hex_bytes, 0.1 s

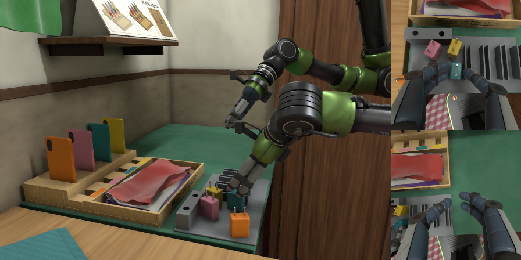R 102 194 843, -52 84 17, 31 0 95, 14, tips 0 -16 145, 12 15 146, -12 15 147. L 96 285 620, -49 85 21, 39 0 92, 27, tips 0 23 146, 12 -22 147, -12 -21 147. Base. Camera 350, 0 25 97, 100 1 0

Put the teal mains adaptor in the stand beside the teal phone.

800800800800800800E108008008008008008008008008007F77F781C800800800C8D800800800800800800800800800800800800
